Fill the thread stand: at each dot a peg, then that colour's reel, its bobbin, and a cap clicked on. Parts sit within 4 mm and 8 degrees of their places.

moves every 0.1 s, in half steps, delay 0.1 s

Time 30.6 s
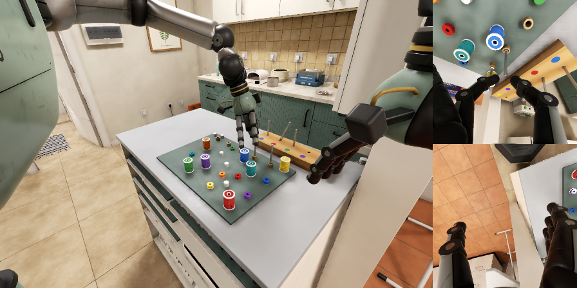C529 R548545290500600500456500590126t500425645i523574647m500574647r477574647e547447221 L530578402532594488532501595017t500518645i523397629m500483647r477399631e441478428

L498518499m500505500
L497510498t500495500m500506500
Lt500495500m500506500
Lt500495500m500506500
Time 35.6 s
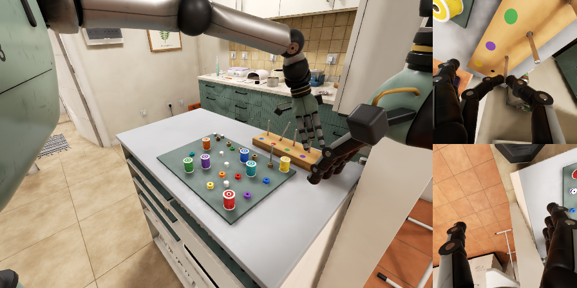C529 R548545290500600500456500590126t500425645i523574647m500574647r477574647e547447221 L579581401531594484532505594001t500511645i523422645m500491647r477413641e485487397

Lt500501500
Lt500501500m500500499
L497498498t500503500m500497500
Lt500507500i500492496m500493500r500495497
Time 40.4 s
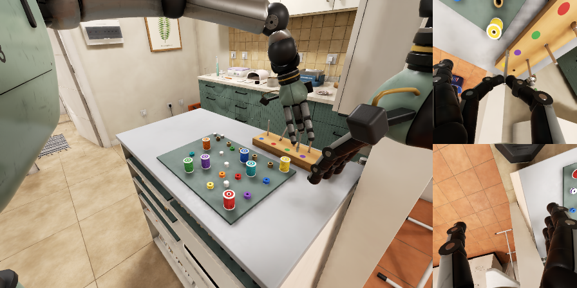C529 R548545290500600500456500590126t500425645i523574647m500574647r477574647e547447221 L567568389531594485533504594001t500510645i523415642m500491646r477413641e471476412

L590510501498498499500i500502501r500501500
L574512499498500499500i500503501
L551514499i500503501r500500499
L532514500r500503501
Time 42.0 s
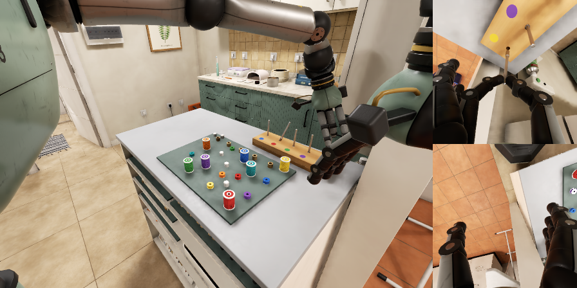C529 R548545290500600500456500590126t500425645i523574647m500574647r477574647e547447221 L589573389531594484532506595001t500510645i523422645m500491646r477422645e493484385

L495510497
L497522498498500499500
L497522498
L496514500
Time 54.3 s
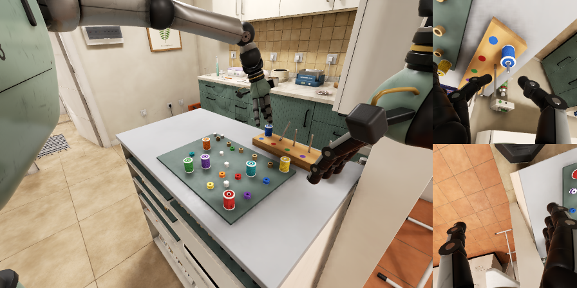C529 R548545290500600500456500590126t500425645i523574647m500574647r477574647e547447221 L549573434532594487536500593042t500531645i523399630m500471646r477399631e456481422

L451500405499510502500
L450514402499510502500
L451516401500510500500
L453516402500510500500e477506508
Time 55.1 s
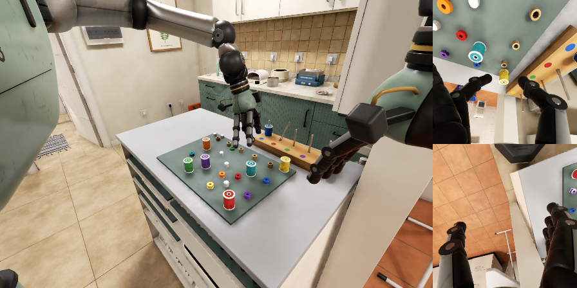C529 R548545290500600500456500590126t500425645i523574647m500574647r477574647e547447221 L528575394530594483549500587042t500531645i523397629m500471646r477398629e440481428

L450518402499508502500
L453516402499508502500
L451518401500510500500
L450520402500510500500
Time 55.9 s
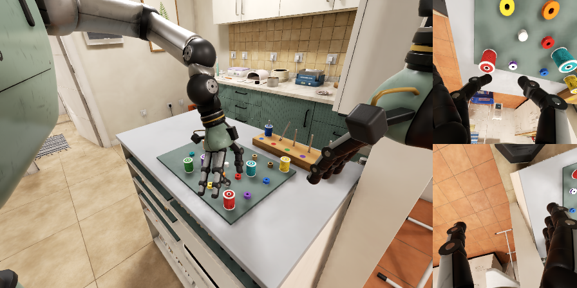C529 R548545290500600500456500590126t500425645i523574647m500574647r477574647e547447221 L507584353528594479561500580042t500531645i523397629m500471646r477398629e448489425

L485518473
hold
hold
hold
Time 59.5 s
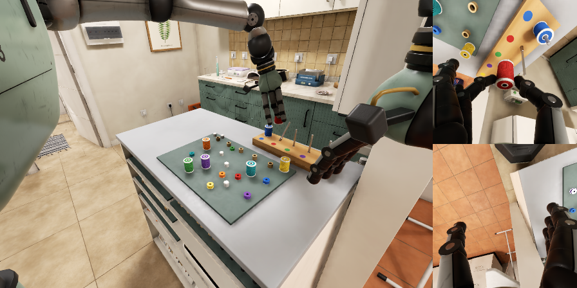C529 R548545290500600500456500590126t500425645i523574647m500574647r477574647e547447221 L555564418531594485535503594026t500523645i523422645m500479646r477421645e460477420

L517498526
L506502513
hold
hold
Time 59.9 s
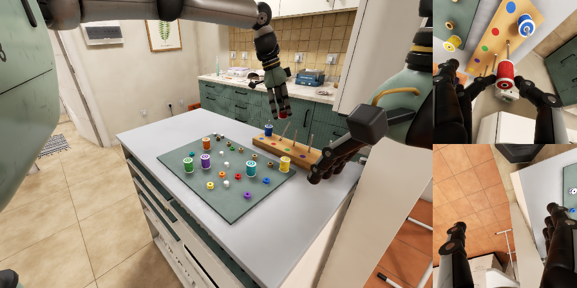C529 R548545290500600500456500590126t500425645i523574647m500574647r477574647e547447221 L560563425531594485533504594026t500523645i523422645m500479646r477422645e466477416

hold
hold
L487504490
L473512482
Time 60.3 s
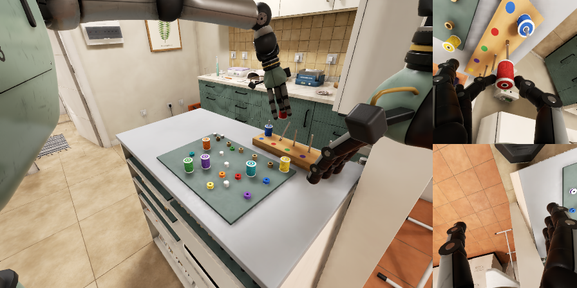C529 R548545290500600500456500590126t500425645i523574647m500574647r477574647e547447221 L560563425532594486532503595026t500523645i523422645m500479646r477422645e466477416

L459522472
L445528464e452510528
L431536456e442514529
L423542449e439518530
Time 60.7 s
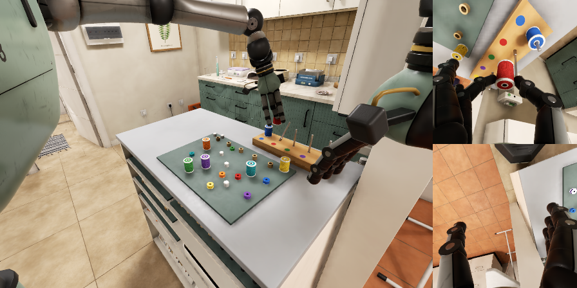C529 R548545290500600500456500590126t500425645i523574647m500574647r477574647e547447221 L552568420532594486532503595026t500523645i523422645m500479646r477422645e457479421

L422544446500500500500
L421546448502500501500
L424548447
L427550451500500500500
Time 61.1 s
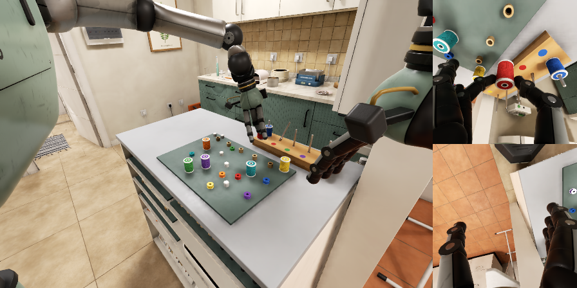C529 R548545290500600500456500590126t500425645i523574647m500574647r477574647e547447221 L535578409532594487532502595026t500523645i523422645m500479646r477422645e443483427

L439552458
L453550469
L471542481500500500500
L487532490t500493498m500510497
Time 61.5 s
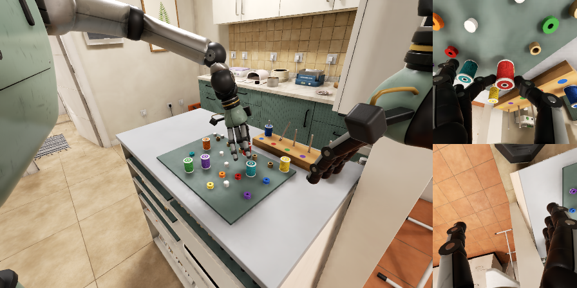C529 R548545290500600500456500590126t500425645i523574647m500574647r477574647e547447221 L522589401532594487532502595026t500523645i523422645m500479646r477422645e434489429

L496518495t500498499m500504499
L499508497t500501500m500499500
Lr500502501e510496499
Lt500501500m500499500
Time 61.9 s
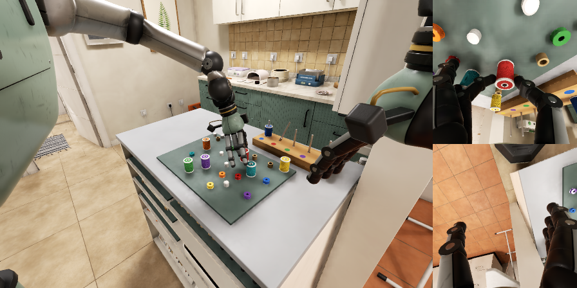C529 R548545290500600500456500590126t500425645i523574647m500574647r477574647e547447221 L520593400532594486532503595028t500524645i523422645m500478646r477419643e434491429

L498502499504500500500t500501500
Lt500503500m500497500r500504502
Lt500506500i500492496m500494500r500497499
Li500485491r500489493
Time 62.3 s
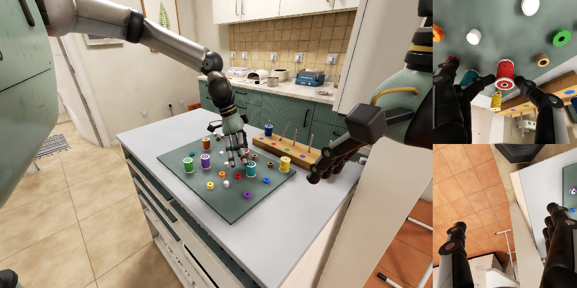C529 R548545290500600500456500590126t500425645i523574647m500574647r477574647e547447221 L520593400532594486532503595030t500525645i523422645m500477646r477418643e434490429

L498500499i500481488r500487492
L499486497i500485490r500488492
L504470500503498502500t500497500i500488491m500503500r500487489
L518458508502494504500t500493500m500507500r500492493
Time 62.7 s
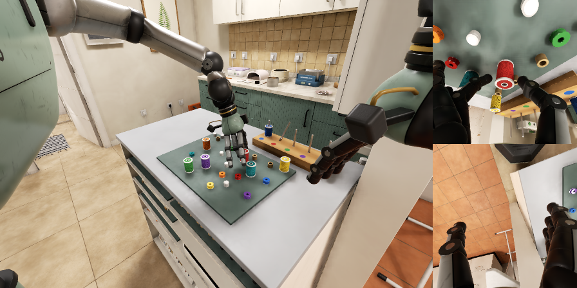C529 R548545290500600500456500590126t500425645i523574647m500574647r477574647e547447221 L520593400532594487532502595041t500530645i523404634m500471646r477405635e434490429

L538454517501492505500t500490500m500510500r500497497
L560456528503490506500t500498500m500501500
L574460535503490506500t500496499i500501501m500506498r500498499
L579462538502490508500t500499500i500499500m500502500r500497497
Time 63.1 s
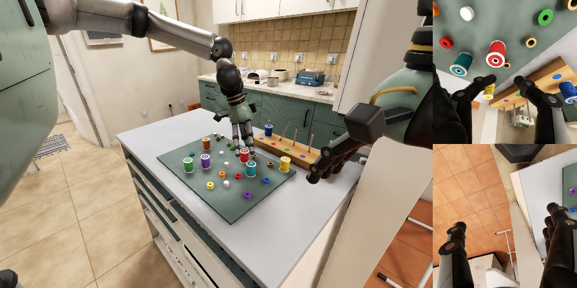C529 R548545290500600500456500590126t500425645i523574647m500574647r477574647e547447221 L528584404529595491527501596027t500523645i523398629m500479647r477400632e441486428

L578464540502490508500t500496500m500504500e589478466
L578464540503492506500m500503501
L578464540504492505500t500496500
L579466538503490506500i500500499m500504499r500500501
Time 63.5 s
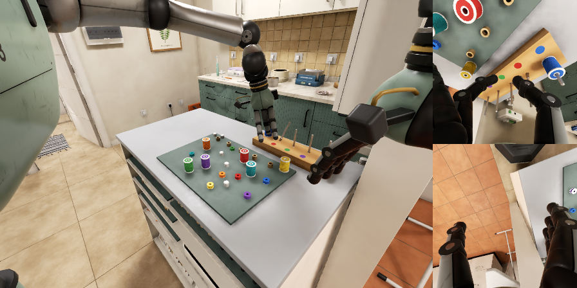C529 R548545290500600500456500590126t500425645i523574647m500574647r477574647e547447221 L546577413524597494520501598022t500521645i523398630m500482646r477398629e458482420

L575472538503490506500t500501500m500500501r500499500
L564480532501492505500t500501500m500501500
L551492527501492505500t500497499i500498498m500506498r500501501e595508402
L535502520502492504500t500501500i500496496m500501499r500500499
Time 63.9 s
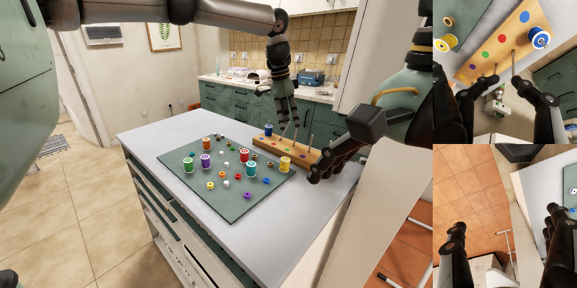C529 R548545290500600500456500590126t500425645i523574647m500574647r477574647e547447221 L563571421519598496514501599019t500520645i523401633m500483647r477397629e478481405

L521502512t500497499i500497497m500505498r500501501
L505506503t500499501i500496496m500497502r500501500
L497500501r500497498
Lt500500501i500496496m500497501r500497497
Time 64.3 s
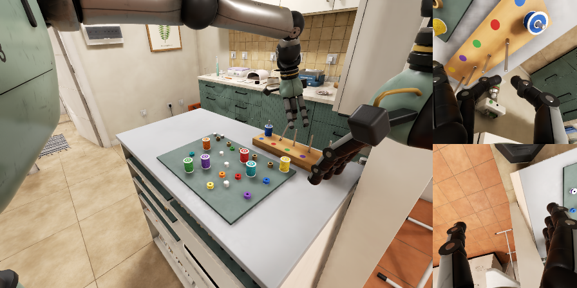C529 R548545290500600500456500590126t500425645i523574647m500574647r477574647e547447221 L569572423518598497510501599014t500519644i523402633m500487645r477399631e489484392

Lr500497497
Lm500499500r500499499
hold
L493500496
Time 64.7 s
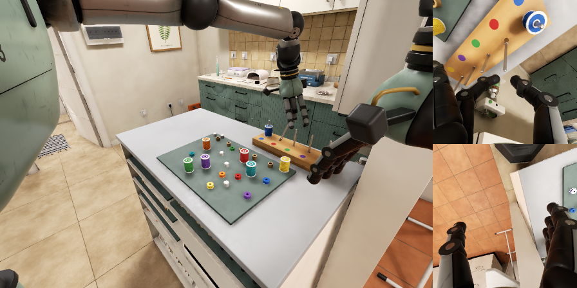C529 R548545290500600500456500590126t500425645i523574647m500574647r477574647e547447221 L569573424518598498510501599016t500518645i523403634m500484647r477397629e489484391

L489500496i500496496
hold
hold
L492498498
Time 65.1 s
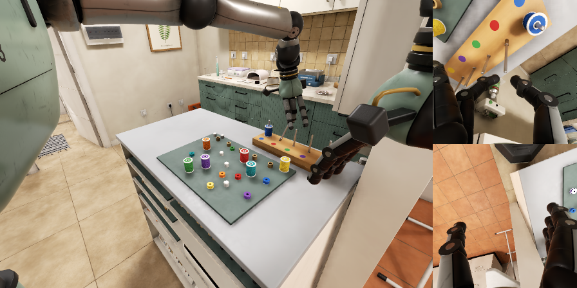C529 R548545290500600500456500590126t500425645i523574647m500574647r477574647e547447221 L569573424518598498510500599017t500518645i523403634m500484647r477397629e488484393

Li500496497
L493500496
L490510497
L485522498t500498500i500496496m500502500
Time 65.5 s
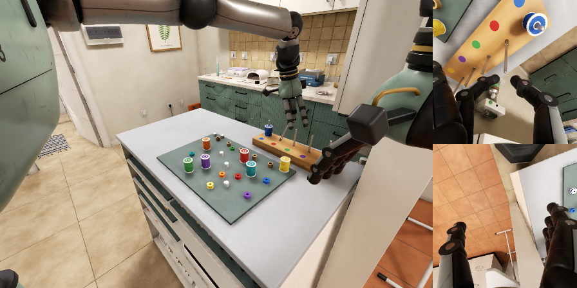C529 R548545290500600500456500590126t500425645i523574647m500574647r477574647e547447221 L568573424518598498510501599017t500518645i523402633m500484647r477397629e488484393

L485524498t500495500m500505500
L487518499t500495500
L489510499t500495500m500506500
L492504498t500495500m500506500
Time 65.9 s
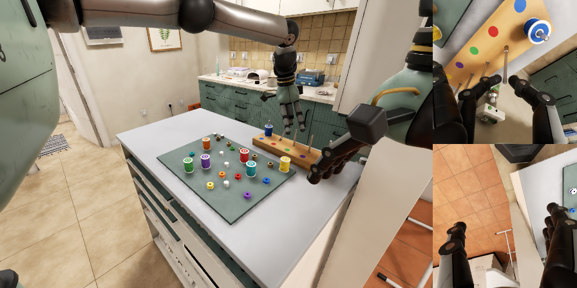C529 R548545290500600500456500590126t500425645i523574647m500574647r477574647e547447221 L567578424518598498510501599010t500515645i523401633m500487647r477397629e487486395

Lt500495500m500506500
Lt500495500m500506500
Lt500497499m500505498r500501501
Lt500495497i500498498m500510495r500504504
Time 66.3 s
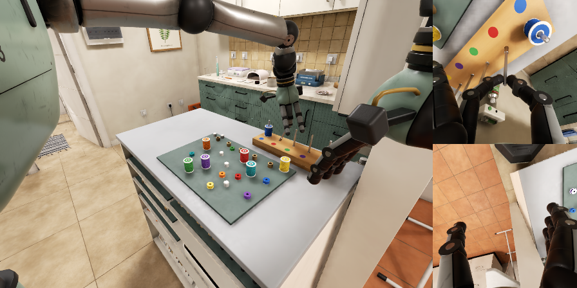C529 R548545290500600500456500590126t500425645i523574647m500574647r477574647e547447221 L566578424518598498510501599002t500511646i523402633m500491648r477397629e486486395

L492500498t500492495i500502502m500514492r500506505
L485506498499500495500i500505504r500506505
L480500498498500487500t500490496i500506504m500514494r500506505e447504560
L476492502499500478500t500491497i500505504r500506505e420510583
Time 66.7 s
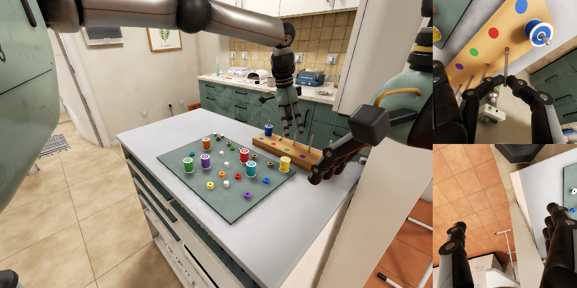C529 R548545290500600500456500590126t500425645i523574647m500574647r477574647e547447221 L566579424521598497510501599001t500511644i523405636m500492646r477403634e484486399

L472492505498500471500i500505503m500513494r500507505e398516587
L473492503497500468500i500506504m500514494e401516572
L477494500496500470500
L480496498495500476500i500505503r500504503
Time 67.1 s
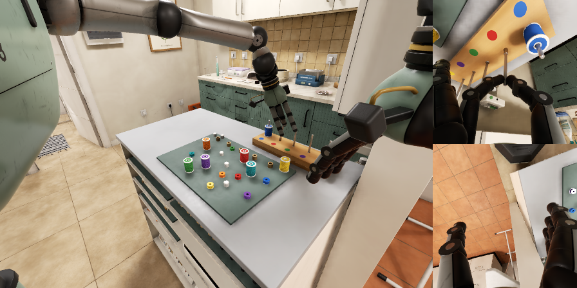C529 R548545290500600500456500590126t500425645i523574647m500574647r477574647e547447221 L561578425537593496510500599001t500511645i523411640m500492647r477410639e463488417

L487498499497500485500i500503501r500505503
L494500499499500490500
L498502496i500502501r500501500
Li500504502r500501500
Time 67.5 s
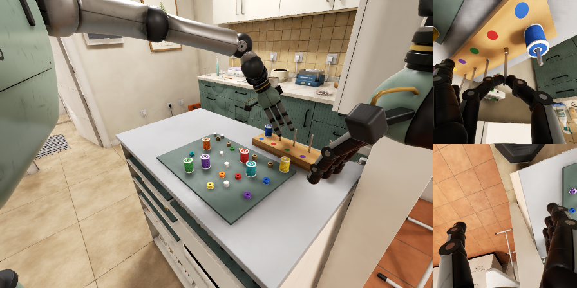C529 R548545290500600500456500590126t500425645i523574647m500574647r477574647e547447221 L559578425549587494510501600001t500511645i523416642m500492647r477415642e452490423

Li500505502r500502501
Li500503501r500504502
Li500503501r500504502
hold
L498498499
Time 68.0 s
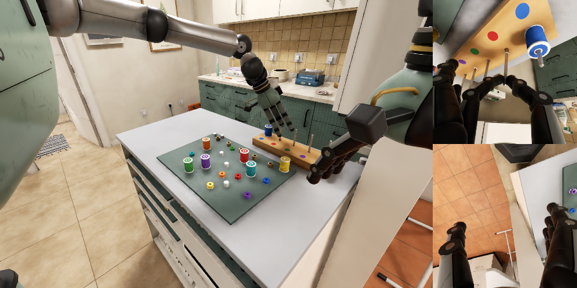C529 R548545290500600500456500590126t500425645i523574647m500574647r477574647e547447221 L559578425549587494510501599001t500511645i523421644m500492647r477418644e452491423

L498500499r500502501
L498508499
L498512499
L499512497
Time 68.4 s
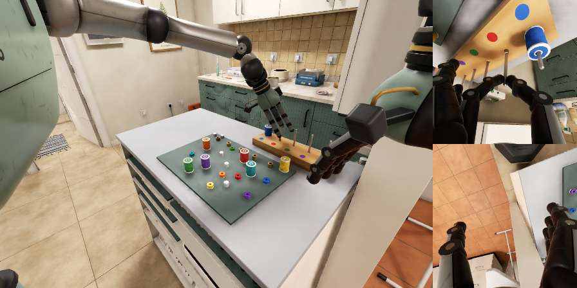C529 R548545290500600500456500590126t500425645i523574647m500574647r477574647e547447221 L559579425549587494510501599001t500511645i523422645m500492647r477420644e452491423

L499510497t500495498m500508497
L498506499t500499500m500501500
Lt500501500m500499500r500499500
hold
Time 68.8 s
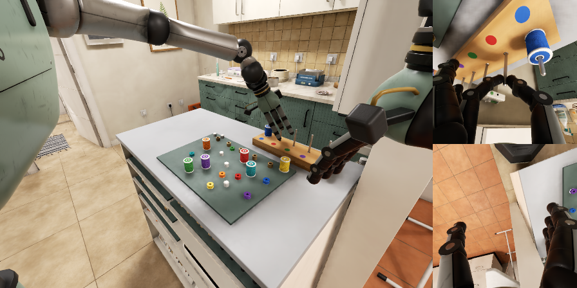C529 R548545290500600500456500590126t500425645i523574647m500574647r477574647e547447221 L559582425549587494510501599002t500511645i523422645m500491648r477420645e453492422

Lt500501499m500500499
Lt500501500m500499500r500501500
Lt500505500m500496500
Lt500508500i500488494m500492499r500490494
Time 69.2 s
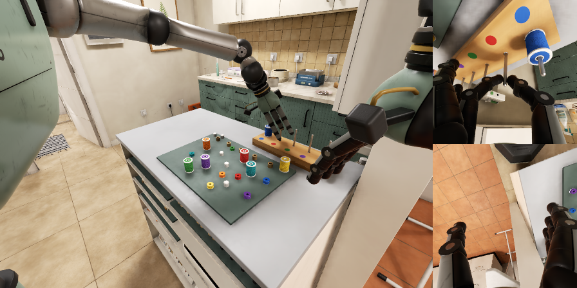C529 R548545290500600500456500590126t500425645i523574647m500574647r477574647e547447221 L559582425549587494510501599005t500513645i523422645m500490647r477420645e453492422

Lt500506500i500483491m500494499r500483490
L501496498t500503500i500482489r500482488
L503496499i500488492r500489492
hold
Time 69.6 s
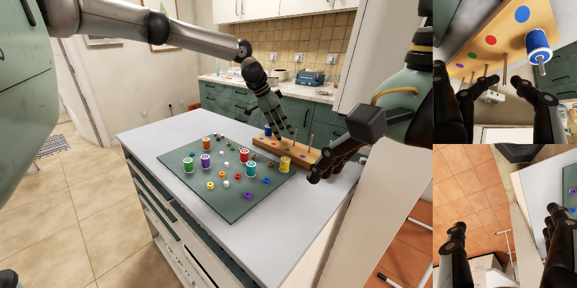C529 R548545290500600500456500590126t500425645i523574647m500574647r477574647e547447221 L559582425549587494510501599017t500518645i523405635m500483646r477404635e453492422

Li500496497r500493493
Li500495496
Lr500493494
L497488498t500504500m500496500r500494494
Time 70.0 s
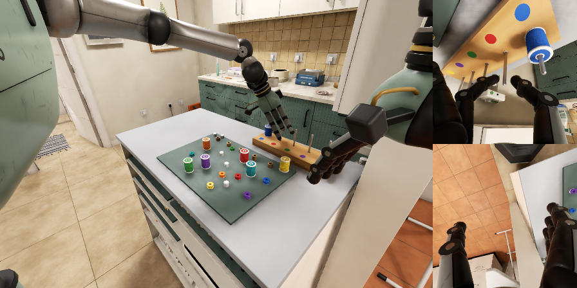C529 R548545290500600500456500590126t500425645i523574647m500574647r477574647e547447221 L560582425549587494510501599018t500519645i523400631m500483646r477402633e453492422

L498476496501502503500t500507500m500493500r500496496
L489466491500506504500t500510500i500499499m500490500
L474460481501508505500t500510499m500491500r500498498
L452476468503510506500r500498498
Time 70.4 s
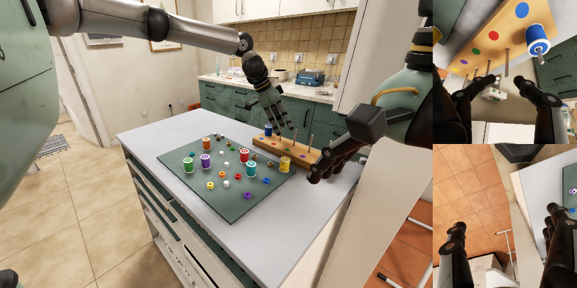C529 R548545290500600500456500590126t500425645i523574647m500574647r477574647e547447221 L558576424547588493513501599032t500525645i523398629m500476646r477401632e453490423

L430498453502510508500t500504500
L416518445500510507500
L413524443500512507500e454500515
L414528444500512507500r500497498
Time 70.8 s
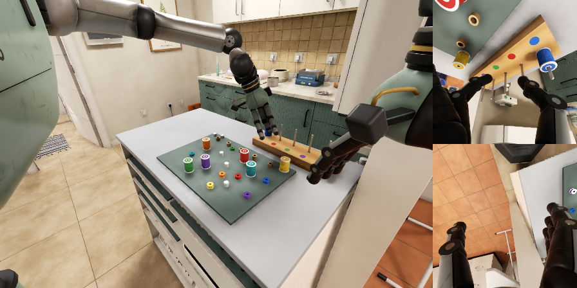C529 R548545290500600500456500590126t500425645i523574647m500574647r477574647e547447221 L543577414542590491520500598041t500531645i523397629m500472646r477402633e443488427

L417528443502510508500
L423530449502510508500r500496496
L435528456500510507500
L453528466500510507500
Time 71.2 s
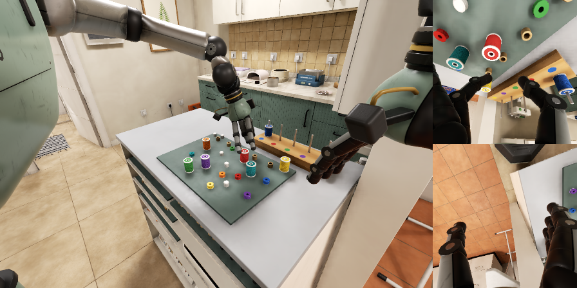C529 R548545290500600500456500590126t500425645i523574647m500574647r477574647e547447221 L526583403536593490528500596042t500531645i523397629m500471646r477399631e433489429

L471524479501508505500
L485516489
hold
hold
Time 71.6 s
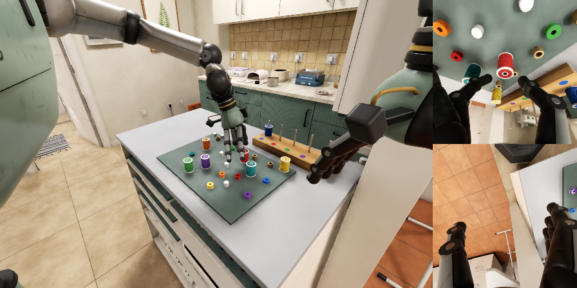C529 R548545290500600500456500590126t500425645i523574647m500574647r477574647e547447221 L520588400533594489532500595042t500531645i523397629m500471646r477398629e431491430

L499500497
L501512498
L501524498t500498500m500501500
L500524500t500494500m500505500
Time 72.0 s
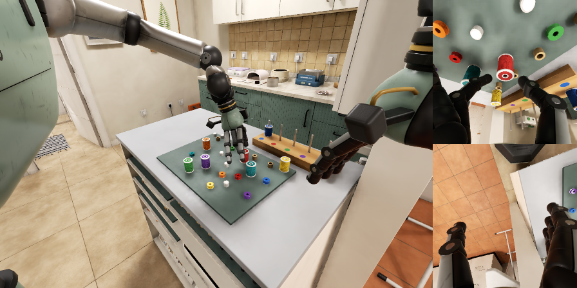C529 R548545290500600500456500590126t500425645i523574647m500574647r477574647e547447221 L520589399533594489532500595042t500531645i523397629m500471646r477398629e431491429

L498518499t500491500m500508500
L498510499500500500500t500489500m500511500
Lt500497499i500501500m500503499e510496499
Lt500495498i500503503m500508497r500503503
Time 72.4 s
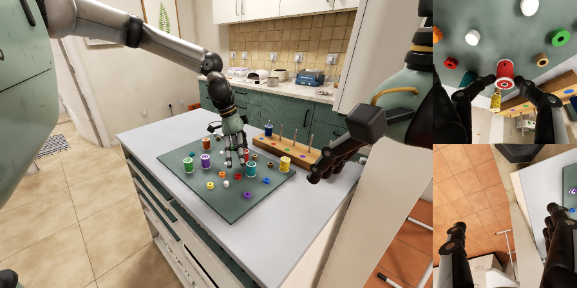C529 R548545290500600500456500590126t500425645i523574647m500574647r477574647e547447221 L520594400533594488532501595028t500523645i523397629m500478647r477398629e432493429

L499500497t500492497i500506505m500513495r500505505
Lt500491497i500506505m500514496r500506505
Lt500491497i500506505r500506505
L498496499i500506505r500506505
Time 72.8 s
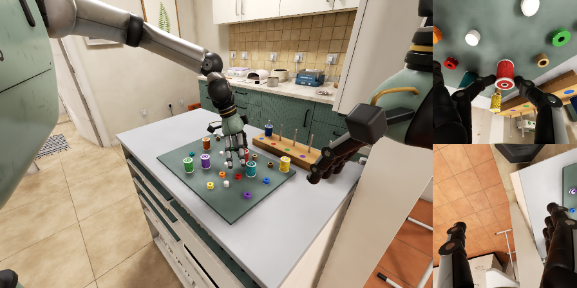C529 R548545290500600500456500590126t500425645i523574647m500574647r477574647e547447221 L520594400533594488532500595026t500523644i523403634m500479646r477403634e433493429

L498484499i500507505r500507505
L503470502
L523458513i500505503m500514496r500505504
L542452527499500502500i500505503r500506503
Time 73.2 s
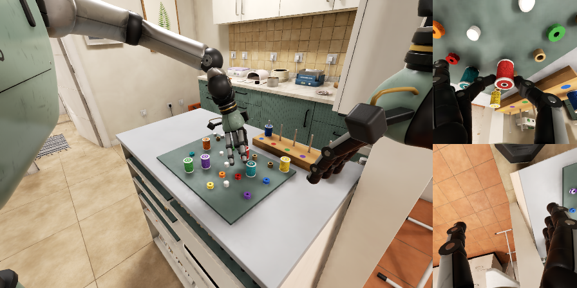C529 R548545290500600500456500590126t500425645i523574647m500574647r477574647e547447221 L521590400533594489532500595026t500523644i523410639m500479646r477410639e432491429

L559446538i500506503r500505503
L571442545
L574442547i500505502r500504502
L573442546498500499500i500505502
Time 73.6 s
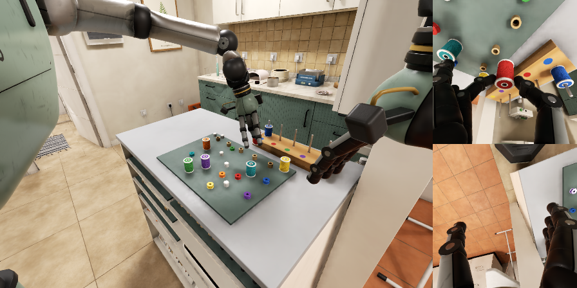C529 R548545290500600500456500590126t500425645i523574647m500574647r477574647e547447221 L535579409532594488532501595026t500523644i523417643m500479646r477415642e440487428

L574440547i500505502e571468476
L570444547500500500500r500503501
L566450542
L555462536499500502500m500514495r500503501
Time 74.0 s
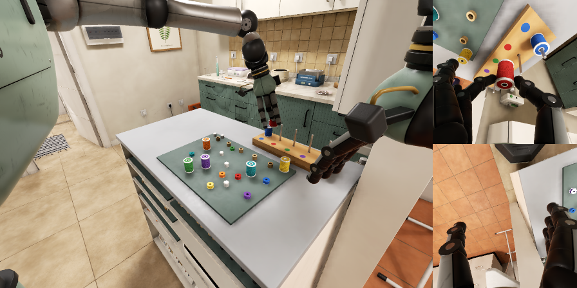C529 R548545290500600500456500590126t500425645i523574647m500574647r477574647e547447221 L550568418532594486532503595026t500523644i523421644m500479646r477419644e454481423

L541476526
L525492517
L509498508
hold
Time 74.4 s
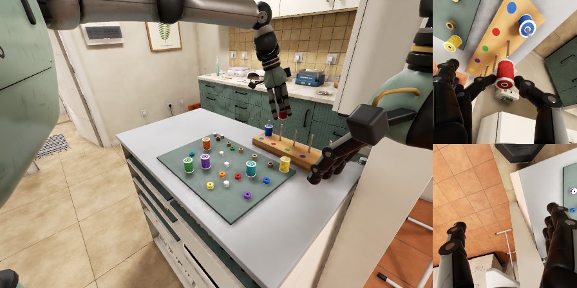C529 R548545290500600500456500590126t500425645i523574647m500574647r477574647e547447221 L560563425531594486532504595026t500523644i523422645m500479646r477421645e466479416

hold
hold
L497512498501500498500
L499524497
